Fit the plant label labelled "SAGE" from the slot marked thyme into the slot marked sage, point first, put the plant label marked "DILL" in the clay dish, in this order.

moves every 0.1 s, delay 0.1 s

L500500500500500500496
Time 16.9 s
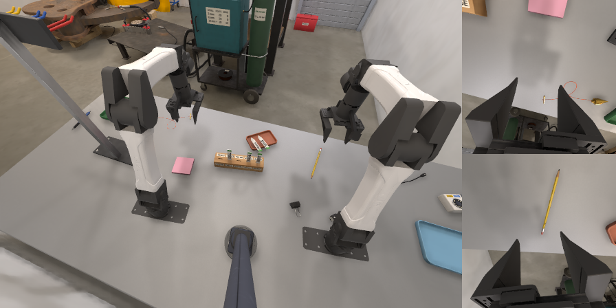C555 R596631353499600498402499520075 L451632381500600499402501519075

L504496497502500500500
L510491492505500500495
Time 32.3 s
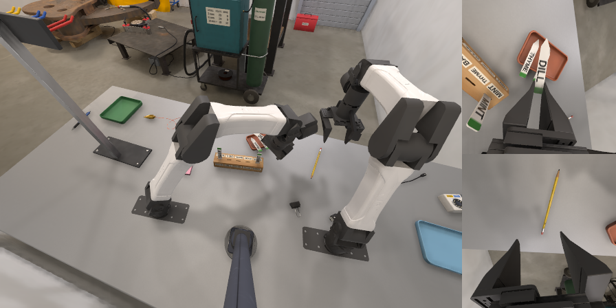C555 R596631353499600499402499520075 L533639364503591541578472556016

L519519508499519517500
L516516507499517515500
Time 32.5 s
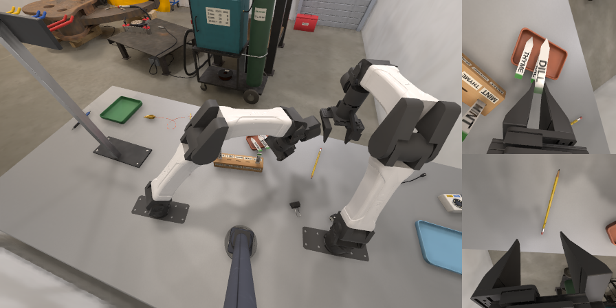C555 R596631353499600499402499520075 L537642366499591541586480547016

L513513506499514513500
L510510505500511510500
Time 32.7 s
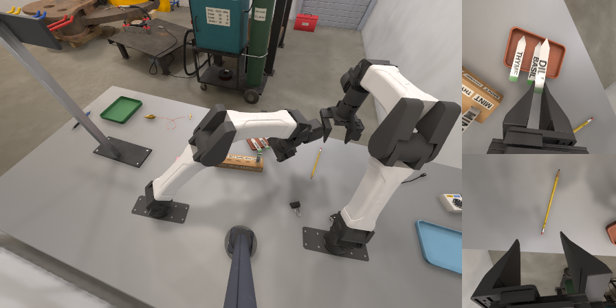C555 R596631353499600499402499520075 L540645367495591540592488538016

L508508503500508508500
L505506501500505505500
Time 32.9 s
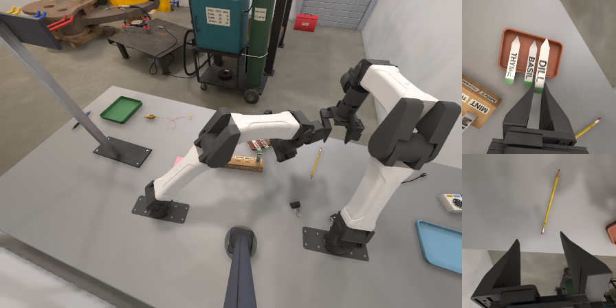C555 R596631353499600499402499520075 L542646368492591540595494532016

L503505500500503503500
L501503500
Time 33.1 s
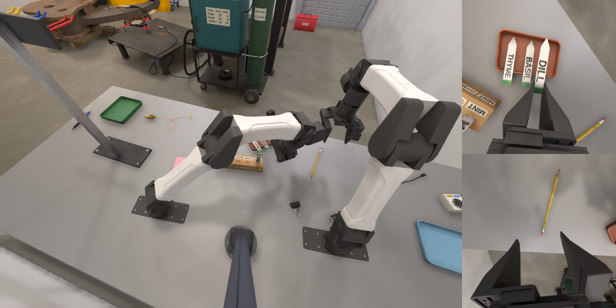C555 R596631353499600499402499520075 L542647368491591540596497529016

hold
L501504500
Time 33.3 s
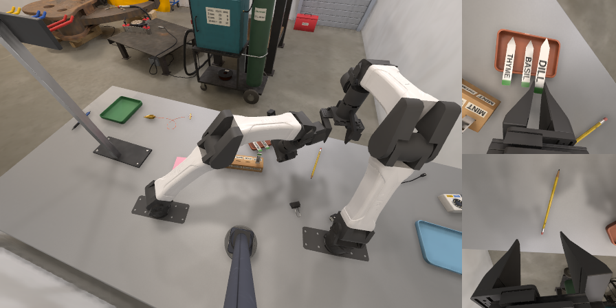C555 R596631353499600499402499520075 L543647368491591540596497528016

L501506502499502502500
L501509504498503503500
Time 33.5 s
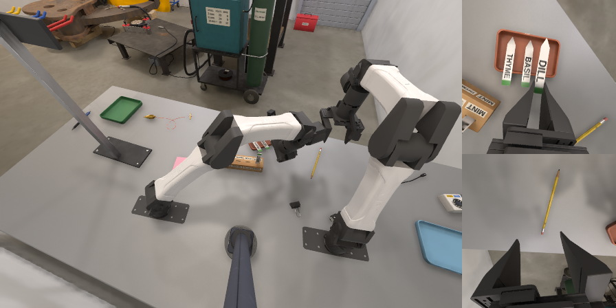C555 R596631353499600499402499520075 L543647369491591540596497528016

L504515504497506505500
L505521505497508506500
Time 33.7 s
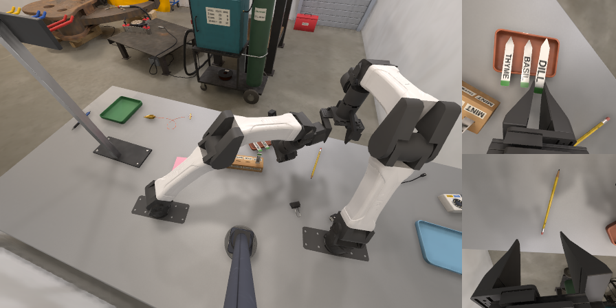C555 R596631353499600499402499520075 L543648369490591540597499526016

L503524505497506505500
L501524503498503504500
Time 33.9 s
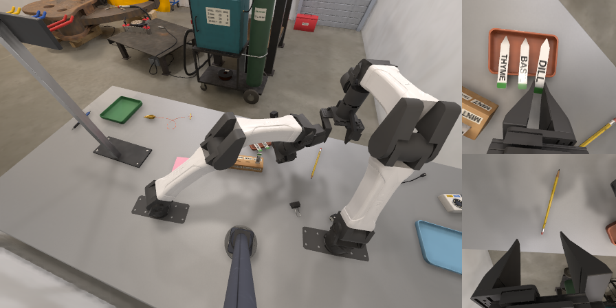C555 R596631353499600499402499520075 L544651370489591539598503521016

L501519502
L500515502
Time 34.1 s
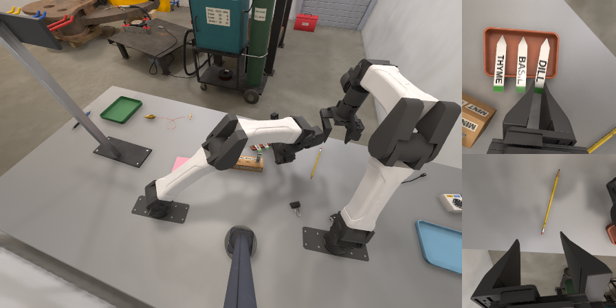C555 R596631353499600499402499520075 L544654370488592538598504520016

hold
hold
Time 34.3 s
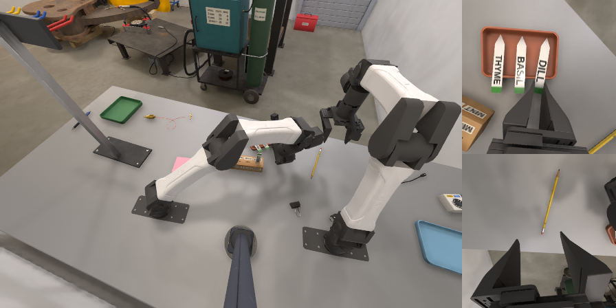C555 R596631353499600499402499520075 L544654370488591539598504520016

L498512500
hold
L498512500498501502510
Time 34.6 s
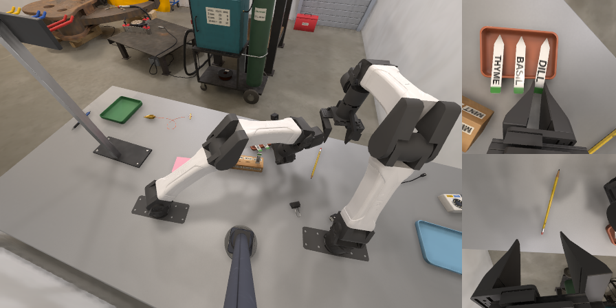C555 R596631353499600499402499520075 L545654370489591539598504520016

L498512500498501502507
hold
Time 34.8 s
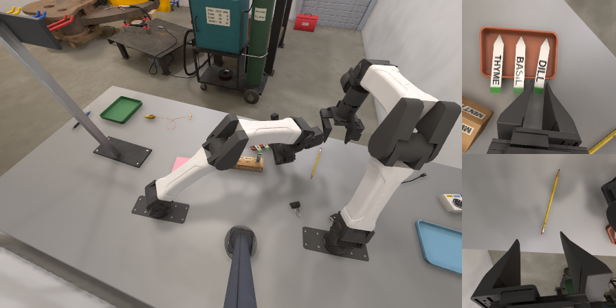C555 R596631353499600499402499520075 L545654370489592539598504519026

hold
L498508499499500501500
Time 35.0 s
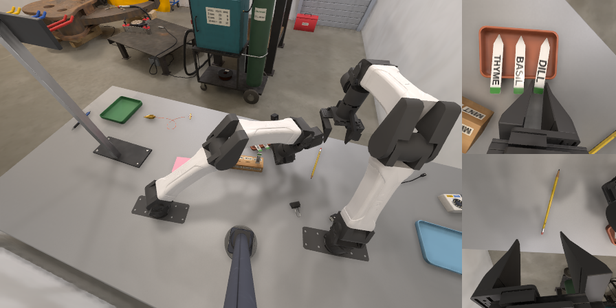C555 R596631353499600499402499520075 L544655370489592539598504519023

L500497497500500500500
L502483496
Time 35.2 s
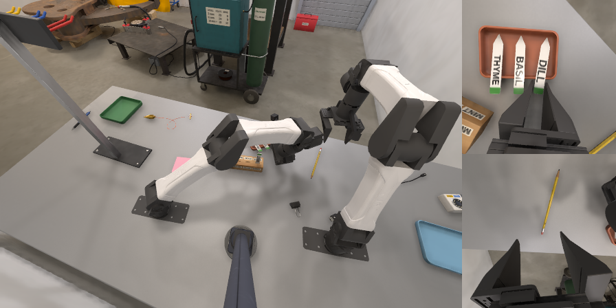C555 R596631353499600499402499520075 L545655370489592539598504519023

L502471495
L504460495501500498500
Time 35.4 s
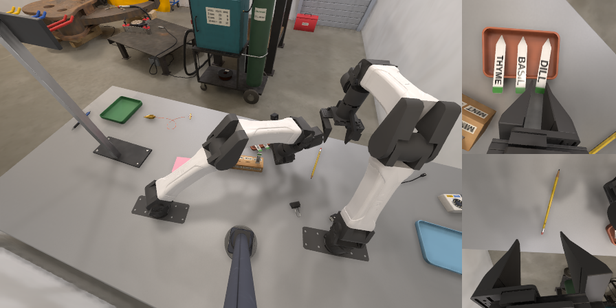C555 R596631353499600499402499520075 L544653370488592538598505519023

L502450494503500494500
L499443493504500492500
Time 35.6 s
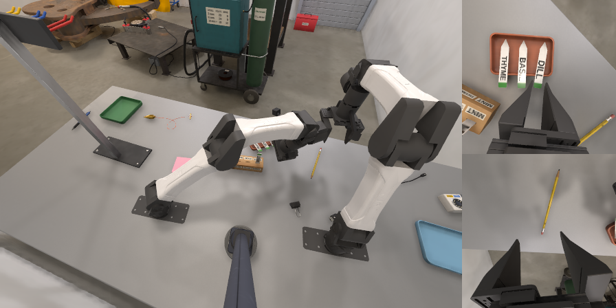C555 R596631353499600499402499520075 L545646369489592539598503519023

L498444494505500491500
L499452496504500491500
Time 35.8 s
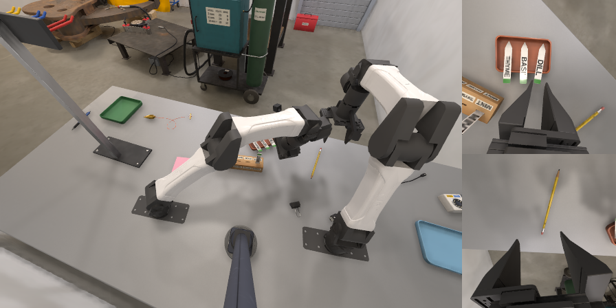C555 R596631353499600499402499520075 L545639368492591540598500519023

L499466498
hold
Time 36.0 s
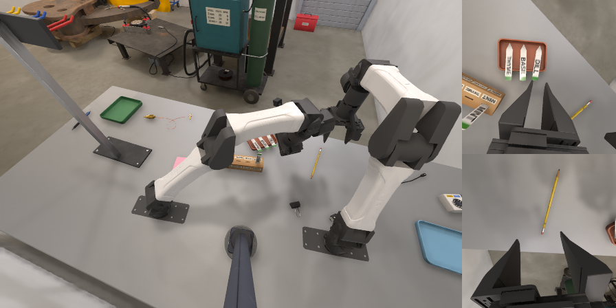C555 R596631353499600499402499520075 L545632368497591542598495519023

hold
hold
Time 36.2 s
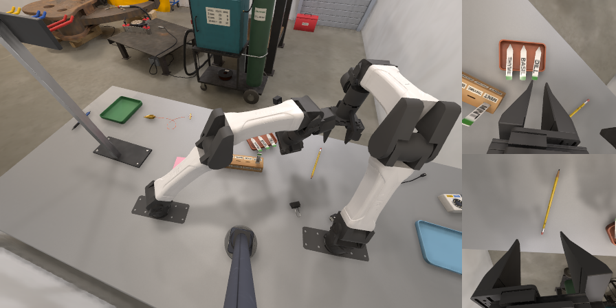C555 R596631353499600499402499520075 L544631367497591542598495519023

hold
hold
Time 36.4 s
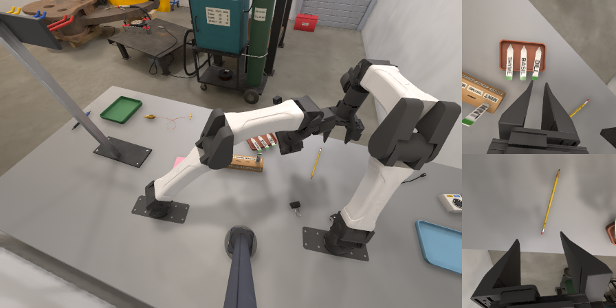C555 R596631353499600499402499520075 L544631367497591542598495519023

hold
hold
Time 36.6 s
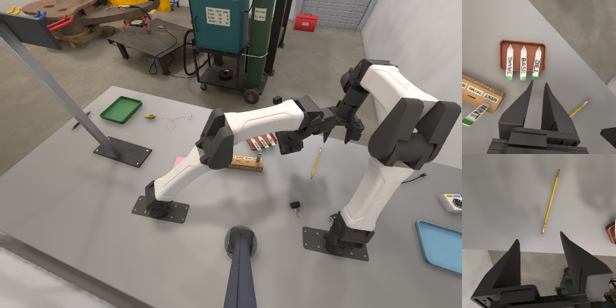C555 R596631353499600499402499520075 L544631367497591542598495519023

hold
hold
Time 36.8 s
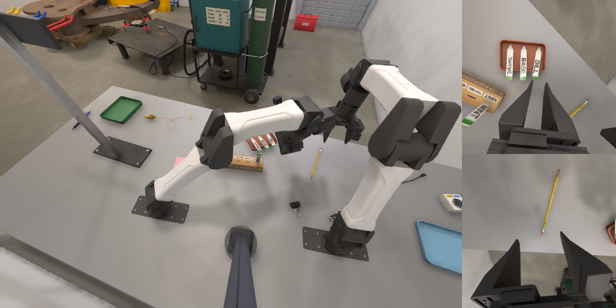C555 R596631353499600499402499520075 L544631367497591542598495519023

done
